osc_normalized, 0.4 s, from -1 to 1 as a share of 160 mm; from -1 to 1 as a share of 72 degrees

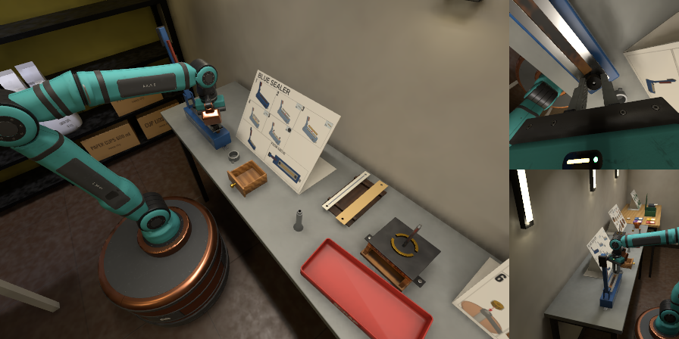R 443 -121 97, 0 0 -100, 73 -69 0, 25. Base. Camera -87 -796 710, 50 46 -74, 60 -80 -9

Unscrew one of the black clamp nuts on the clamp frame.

[0.001, 0.003, 0.000, -0.002, -0.007, 0.654, 1.00, 0.000, 0.000, 0.000]
